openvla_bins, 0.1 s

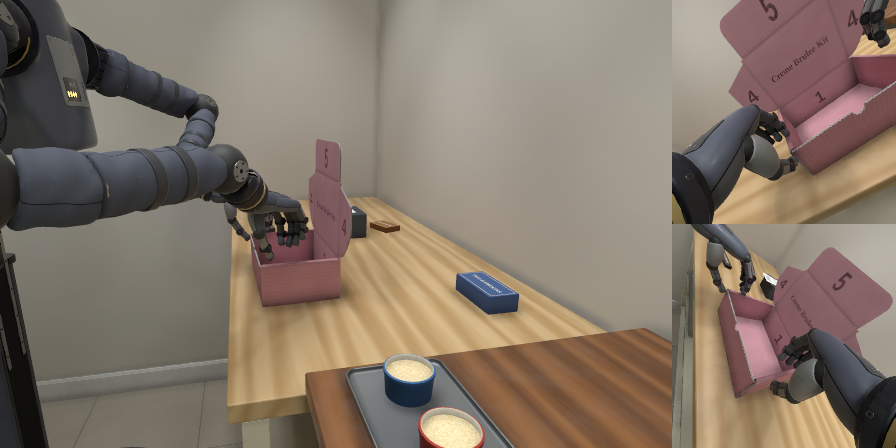R -111 42 799, 12 88 46, 41 -46 78, 34, tips 15 22 125, 21 72 126, 4 71 125, -12 72 122, -28 74 109. L -194 17 1029, 38 90 20, -92 40 -4, 34, tips 15 -23 124, 21 -71 126, 4 -71 125, -12 -71 122, -27 -74 109. Base. Camera 357, 0 -97 -25

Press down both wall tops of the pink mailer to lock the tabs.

126 128 128 131 141 132 91 128 128 128 128 128 128 128 128 128 128 128 128 128 128 128 128 128 128 128 128 128 82 128 128 128 128 128 128 128 128 128 128 128 128 128 128 128 128 128 128
